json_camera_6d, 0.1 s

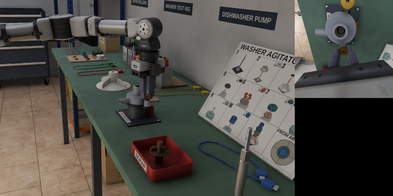R 0 -14 995, -3 93 36, 76 -21 61, 26. Camera 448, 4 -93 -35
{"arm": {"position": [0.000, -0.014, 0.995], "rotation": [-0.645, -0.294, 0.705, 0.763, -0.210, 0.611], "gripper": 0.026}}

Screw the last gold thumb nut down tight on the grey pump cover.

{"arm": {"position": [0.000, -0.014, 0.995], "rotation": [-0.295, -0.357, 0.886, 0.955, -0.080, 0.286], "gripper": 0.000}}
